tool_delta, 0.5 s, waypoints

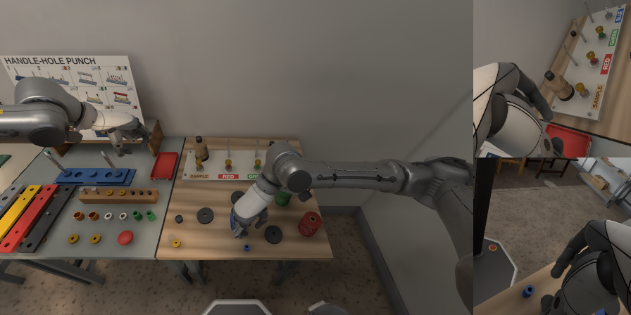R 43 560 221, 7 99 -12, -86 0 -51, 12, tips 16 31 122, 18 72 124, 6 47 80, -11 44 72. L -299 426 414, 0 100 0, -71 0 -71, 12, tips 16 -31 122, 18 -71 123, 7 -47 80, -11 -43 71. Base. Head 0 48. Camera 649, 0 74 67, 100 0 0

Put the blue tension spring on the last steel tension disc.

R505522556501500492501t500499500i500500500m500500500r500500500 L500500500500500500501t500500500i500499501m500500499r500500499 B500500500
